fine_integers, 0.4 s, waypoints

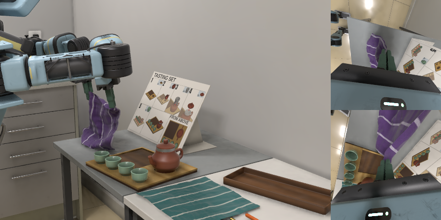R 492 -70 188, 18 -1 -98, 68 72 12, 2. L 488 133 180, 17 -1 -99, 99 2 17, 2. Base. Camera -211 -1598 579, 51 83 -24, 85 -52 0
49245,-7025,18796,11118,27524,903,166,48754,13304,18003,21033,21547,1656,175,0,0,0

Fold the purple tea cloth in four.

55563,-7062,13818,11098,27484,942,342,55052,13483,12963,20881,21566,1695,28,-6,11,-1
